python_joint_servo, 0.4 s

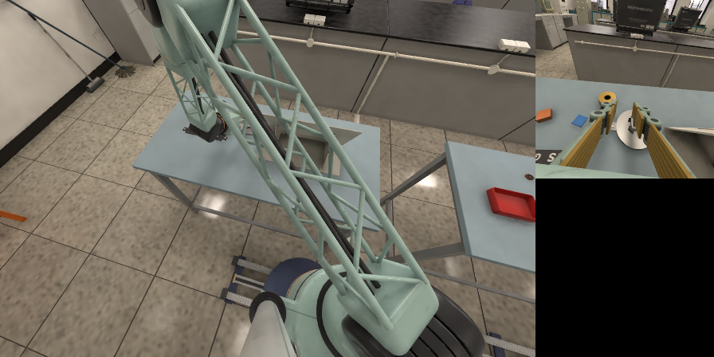R joints -53 59 107 -113 50 -15, 748 564 901, 83 -7 -56, -9 -100 0, 39. Torso joints 219. Base. Camera 42 227 1630, 46 13 -88, 27 -96 0
arm.servo_j([-0.931, 1.038, 1.871, -1.966, 0.871, -0.259])
arm.gripper.move(0.039)
torso.move(0.219)
base.move(0.000, 0.000, 0.000)

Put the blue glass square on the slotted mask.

arm.servo_j([-1.014, 1.135, 1.553, -1.538, 0.923, -0.553])
